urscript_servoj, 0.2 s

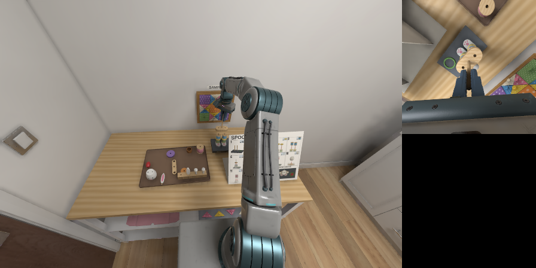R joints 13 48 18 65 -14 70 -131, 699 -40 1009, -1 1 -100, 70 71 0, 7. Torso joints 547. Base. Camera 5 144 1562, 71 -5 -70, -7 -100 0
servoj([0.2319, 0.8427, 0.3217, 1.1330, -0.2491, 1.2140, -2.2895])
rq_move(239)
set_torso([0.547])
set_base([0.000, 0.000, 0.0000])

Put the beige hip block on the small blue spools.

servoj([0.2372, 0.8579, 0.3223, 1.1364, -0.2592, 1.1966, -2.3145])
rq_move(254)
set_base([0.000, 0.000, 0.0003])
